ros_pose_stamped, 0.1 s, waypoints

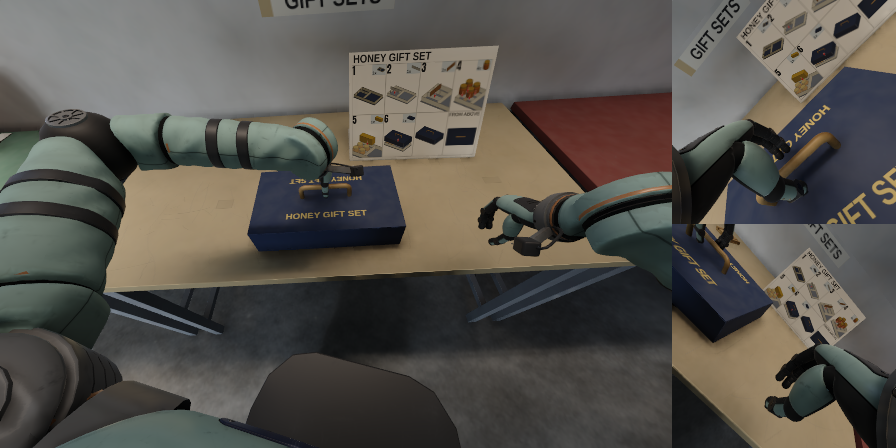R 452 -200 141, 0 1 -100, 96 26 0, 22, tips 13 22 104, 18 57 105, 3 56 105. L 536 145 119, 1 -2 -100, -96 -28 0, 41, tips 12 -12 105, 18 -66 105, 4 -66 105. Base. Camera 165 18 509, 55 16 -82, 22 -97 -4
right_pose: {position: {x: 0.4515, y: -0.1999, z: 0.1411}, orientation: {x: -0.607, y: -0.795, z: -0.003, w: 0.002}}
right_gripper: {position: 0.0218}
right_thumb: {thumb_x: 0.0127, thumb_y: 0.0223, thumb_z: 0.1041}
right_index: {index_x: 0.0176, index_y: 0.0571, index_z: 0.1048}
right_middle: {middle_x: 0.0035, middle_y: 0.0565, middle_z: 0.1048}
left_pose: {position: {x: 0.5361, y: 0.1451, z: 0.1189}, orientation: {x: 0.801, y: -0.599, z: 0.009, w: 0.005}}
left_gripper: {position: 0.0406}
left_thumb: {thumb_x: 0.0123, thumb_y: -0.0124, thumb_z: 0.1046}
left_index: {index_x: 0.0175, index_y: -0.0657, index_z: 0.1054}
left_middle: {middle_x: 0.0036, middle_y: -0.0656, middle_z: 0.1052}
base: {forward: 0.0000, left: 0.0000, turn_left: 0.000}

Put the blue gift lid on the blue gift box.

right_pose: {position: {x: 0.4512, y: -0.2000, z: 0.1412}, orientation: {x: -0.607, y: -0.795, z: -0.003, w: 0.001}}
right_thumb: {thumb_x: 0.0126, thumb_y: 0.0225, thumb_z: 0.1041}
right_index: {index_x: 0.0178, index_y: 0.0570, index_z: 0.1046}
right_middle: {middle_x: 0.0035, middle_y: 0.0564, middle_z: 0.1049}
left_pose: {position: {x: 0.5355, y: 0.1460, z: 0.1425}, orientation: {x: 0.801, y: -0.599, z: 0.009, w: 0.005}}
left_gripper: {position: 0.0400}
left_thumb: {thumb_x: 0.0125, thumb_y: -0.0120, thumb_z: 0.1045}
left_index: {index_x: 0.0175, index_y: -0.0657, index_z: 0.1053}
left_middle: {middle_x: 0.0036, middle_y: -0.0653, middle_z: 0.1051}
base: {forward: -0.0001, left: -0.0001, turn_left: 0.000}
